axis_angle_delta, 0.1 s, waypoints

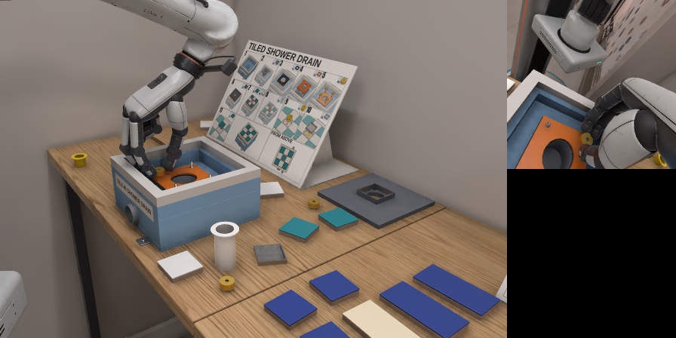R 410 -308 101, -1 0 -100, -42 91 0, 17, tips 20 47 176, 34 86 177, 10 86 179, -14 60 79, -31 59 72. Base. Camera -486 -464 492, 91 -4 -41, -3 -100 1

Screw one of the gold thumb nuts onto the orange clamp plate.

position: 0.0 0.0 0.1; rotation: -0.03 -0.97 0.24 0.4; gripper: 2.1; thumb: 0.0 -0.3 0.0; index: 0.0 0.2 0.0; middle: 0.0 0.2 -0.1; ring: 0.0 0.0 0.0; little: 0.1 0.0 0.1
base: 0.0 0.0 0.0
